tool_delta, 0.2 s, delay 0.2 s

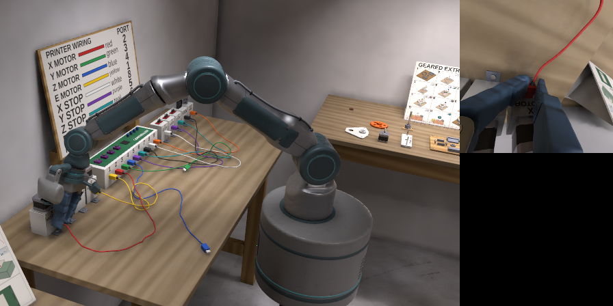R -424 817 1174, -25 94 -24, -28 -31 -91, 15. Base. Camera 1701, 3 43 90, 100 -7 0

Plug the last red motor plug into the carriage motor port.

R491500502499499499493 B500500500
